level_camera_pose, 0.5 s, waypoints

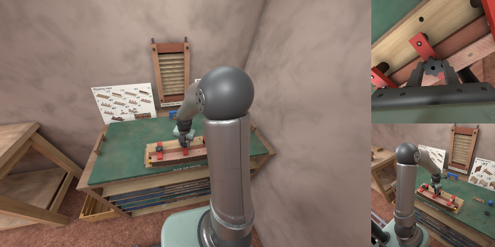R -7 595 447, 0 100 0, 95 0 -31, 39. Base. Camera 718, 0 69 73, 100 0 0
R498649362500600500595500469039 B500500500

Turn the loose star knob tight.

R498649362500600500508500400029
